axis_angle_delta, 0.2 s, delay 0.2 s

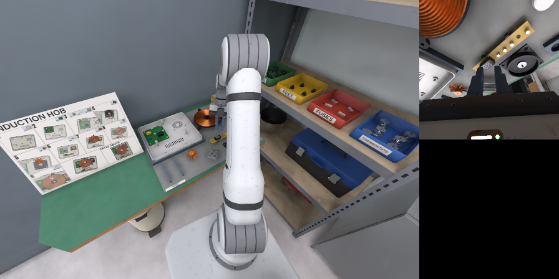R 510 -172 76, -29 20 -94, -56 -83 0, 18. Base. Camera -5 117 648, 60 -27 -75, -41 -91 0

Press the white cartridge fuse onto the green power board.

position: -2.9 -6.1 0.1; rotation: 0.13 0.16 -0.98 17.9
base: 0.0 0.0 0.0
